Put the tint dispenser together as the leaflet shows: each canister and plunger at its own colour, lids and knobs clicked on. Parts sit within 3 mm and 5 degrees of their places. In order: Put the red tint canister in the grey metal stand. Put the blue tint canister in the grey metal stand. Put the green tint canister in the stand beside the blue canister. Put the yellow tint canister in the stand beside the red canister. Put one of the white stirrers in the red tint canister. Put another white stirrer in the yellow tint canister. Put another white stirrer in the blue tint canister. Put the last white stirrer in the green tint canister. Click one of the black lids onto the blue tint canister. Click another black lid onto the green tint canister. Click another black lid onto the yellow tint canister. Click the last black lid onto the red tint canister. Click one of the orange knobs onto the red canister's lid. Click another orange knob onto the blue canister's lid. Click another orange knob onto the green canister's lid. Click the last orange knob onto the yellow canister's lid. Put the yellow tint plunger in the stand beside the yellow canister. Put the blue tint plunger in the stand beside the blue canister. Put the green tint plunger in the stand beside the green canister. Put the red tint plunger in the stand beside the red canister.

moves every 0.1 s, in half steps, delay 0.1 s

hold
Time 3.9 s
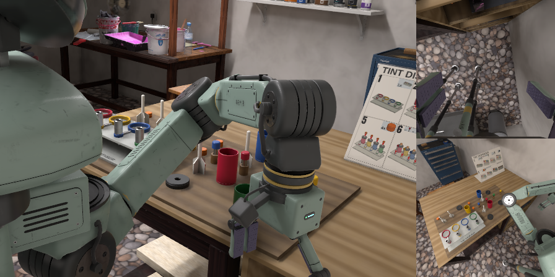C521 R531596375500600500561500421120e503562456

R500482500
R500454500
R500452500
hold
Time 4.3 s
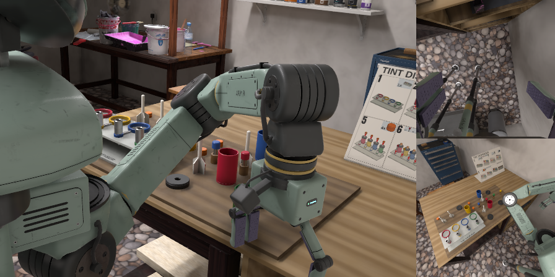C521 R531589375500600500561500421120e502560454

R500498500
hold
hold
R500494500
R500480500e500480500
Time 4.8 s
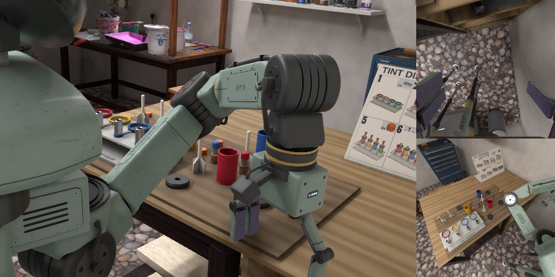C521 R531589375500600500561500421120e502559454

R500464500e500462500
R500454498e500454500
R500454500e500456498
R500456500e500458500
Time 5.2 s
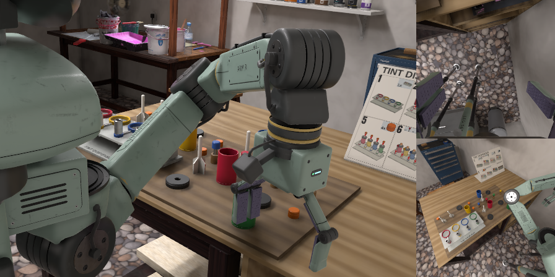C521 R532579375500600500561500421120e502550454

R500466500e500460502
R500484500
hold
hold
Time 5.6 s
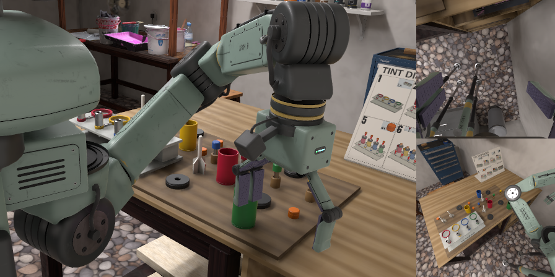C521 R531575375500600500561500421120e502545454

hold
hold
hold
B501500504
B504501512
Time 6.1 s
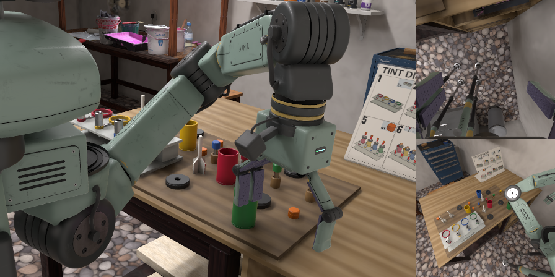C521 R532575375500600500561500421120e502545454

B507502523
B510503534
B512504544
B514505551
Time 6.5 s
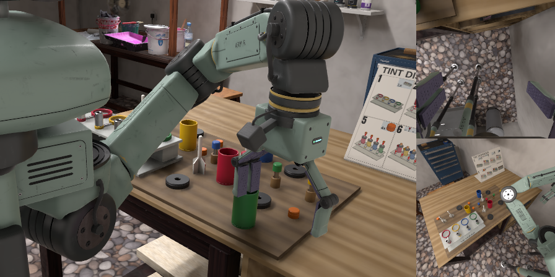C521 R532575387500600500567500426120e495545466

B517507560
B519507566
B520507571
B521508575
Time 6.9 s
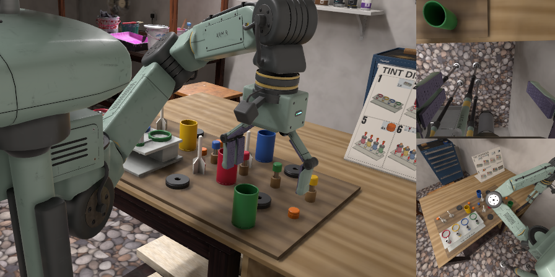C521 R528575416500600500579500439120e476545488

B522508577
B522508577
B521508576
B520508573
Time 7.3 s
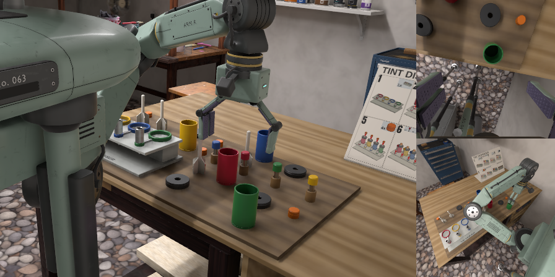C521 R516575451500600500591500459120e449545508

B520507571
B518507565
B517506558
B515505552
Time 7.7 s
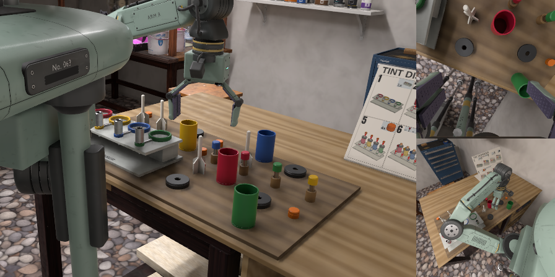C521 R499575478500600500598500479120e422545521

B512504542
B509503534
B506502523
B504501513
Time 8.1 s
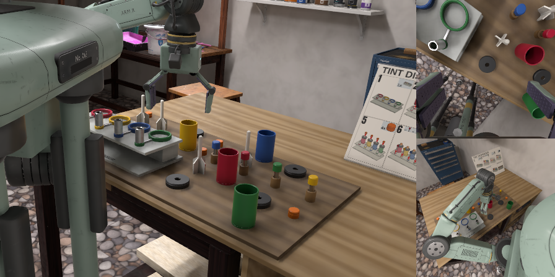C521 R487575493500600500600500491120e407545525

hold
hold
hold
hold
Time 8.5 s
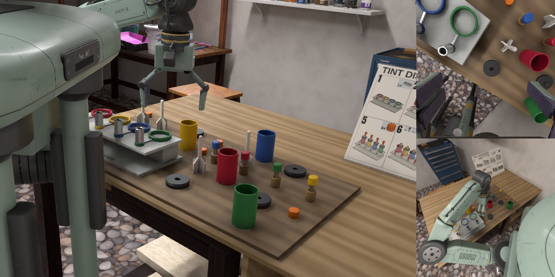C521 R485575494500600500600500492120e406545525

hold
R516504499500504500500
R534510498500510500460
R549520499500520500460
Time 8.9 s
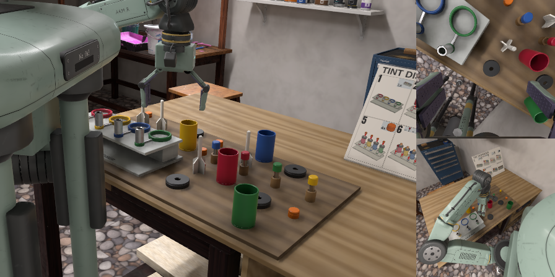C521 R488575494500600500600500490120e410545526

R555528500500530500460
R557530499500534500460
R557532497500536500461
R557532497500536498500
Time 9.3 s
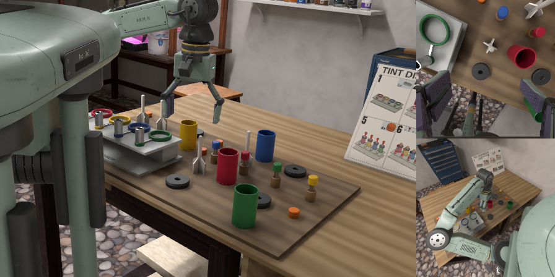C521 R499581494499600500595501468095e423549529

R557532497502536498500
R559530499502536498500
R558528497500534498500
R553520498500522500500e546512497
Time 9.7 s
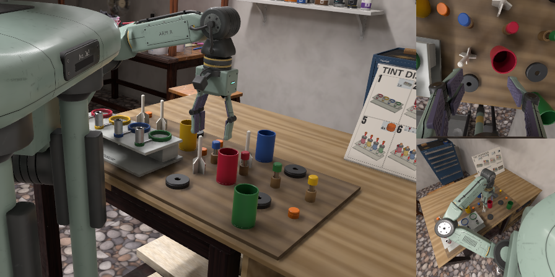C521 R512588493500600500583500444069e436555530

R544514498502512500500e537502493
R524506499e517498495
R508502500500502498500
hold
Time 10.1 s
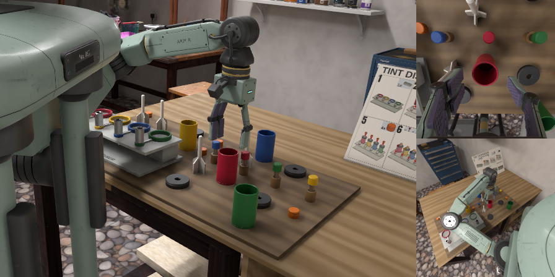C521 R520591493499600500578501437069e441555529

hold
R498514498
R498528500
R498542500
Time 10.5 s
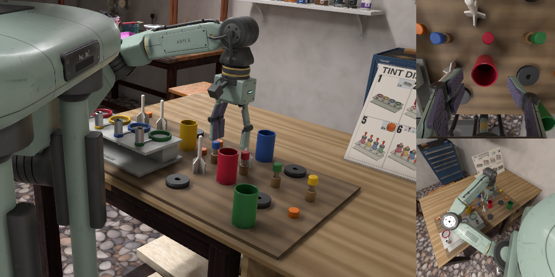C521 R520593493500600500578500437069e441557530

R500548500
R500540500
R500526500
hold
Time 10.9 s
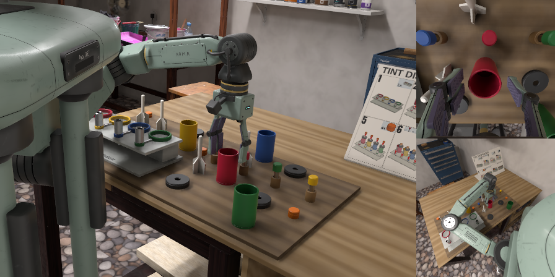C521 R519601493500600500578500437069e440561532

R500502500
R500500500500500500470
hold
hold
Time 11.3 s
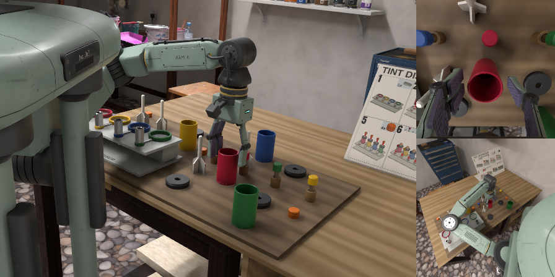C521 R519602493500600500578500437066e440562532

hold
hold
hold
R500496500
